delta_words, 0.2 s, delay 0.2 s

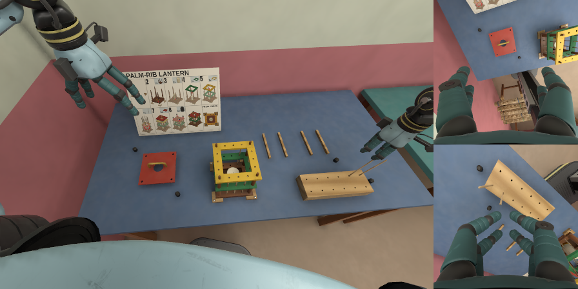R 522 501 302, -1 100 -1, -76 -1 -65, 12, tips 19 -14 131, 19 14 131, -19 14 131, -19 -14 131. L -249 284 306, 0 100 0, 98 0 -17, 112, tips 19 66 131, 19 -66 131, -19 -66 131, -19 66 131. Base. Camera 718, 0 84 55, 100 0 0

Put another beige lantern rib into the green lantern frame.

R right 13 down 1 near 2 tipaway 0 open 1t500500500i500500500m500500500r500500500 L right 0 tipaway 0 B500500500
